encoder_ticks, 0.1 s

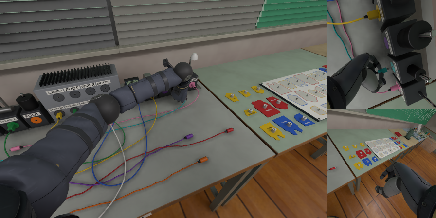R joints 87 86 -46 119 -92 93 -123, 430 -381 1090, 8 24 -97, 94 -34 -1, 13, tips 15 27 125, 15 67 126, 7 43 74, -10 40 66, -22 39 60. L joints 73 18 -67 62 -132 80 11, 755 143 842, 82 -24 -51, 38 -44 82, 1, tips 17 -38 105, 18 -62 107, 6 -45 62, -10 -43 55, -22 -42 50. Torso joints 578. Base. Head 20 43. Camera 128 28 1296, 69 25 -68, 34 -94 0
3037,3026,1526,3402,1000,3109,646,13,15,27,125,15,67,126,7,43,74,-10,40,66,-22,39,60,2874,2258,1291,2758,544,2957,2168,1,17,-38,105,18,-62,107,6,-45,62,-10,-43,55,-22,-42,50,578,0,0,2048,2275,2532

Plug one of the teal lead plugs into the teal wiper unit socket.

3037,3026,1526,3401,1000,3109,646,13,15,28,124,15,66,125,7,43,74,-10,40,66,-21,39,60,2879,2256,1298,2733,562,2949,2141,0,18,-44,102,19,-55,104,6,-45,63,-10,-43,55,-22,-42,51,578,0,0,2048,2275,2532
